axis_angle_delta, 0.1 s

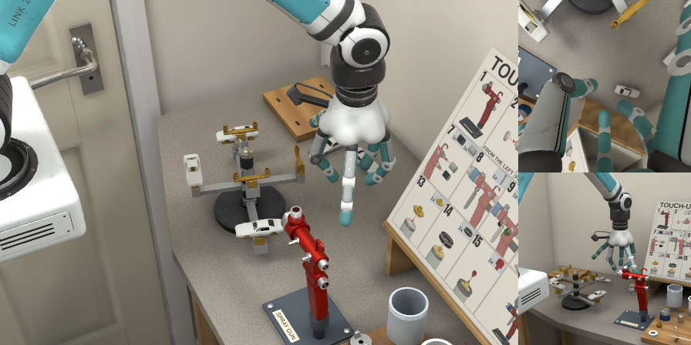R 579 -115 141, 0 3 -100, 96 -27 0, 41, tips 0 -28 147, 112 -37 129, 16 23 147, -16 23 147, -112 -36 129. Base. Camera 68 -989 1030, 28 70 -66, 91 -41 -4

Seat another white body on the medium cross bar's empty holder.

position: 4.6 -0.5 -1.9; rotation: -0.03 0.02 -1.00 23.4; gripper: 4.0; index: 0.0 0.0 0.0; middle: 0.0 0.0 0.0; ring: 0.0 0.0 0.0; little: 0.0 0.0 0.0
base: 0.0 0.0 0.0
